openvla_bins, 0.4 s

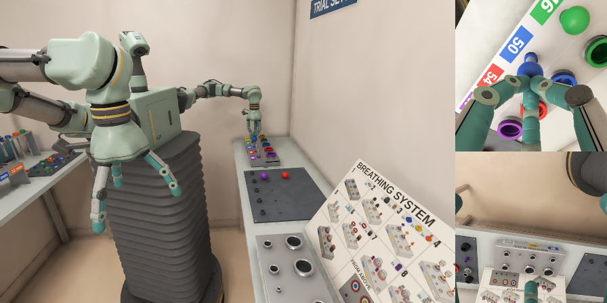R -182 87 451, 5 92 39, 31 -39 87, 142, tips 0 -82 147, 71 41 147, -71 41 147. L 163 -109 1424, 5 92 39, 31 -38 87, 0, tips 0 7 148, 7 -4 148, -8 -4 148. Base. Camera 583, -5 -92 -39

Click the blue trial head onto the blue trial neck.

127 128 128 128 128 128 255 128 128 128 128 128 128 128 128 128 128 143 133 128 128 128 0 128 126 126 125 130 126 130 129 126 128 128 128
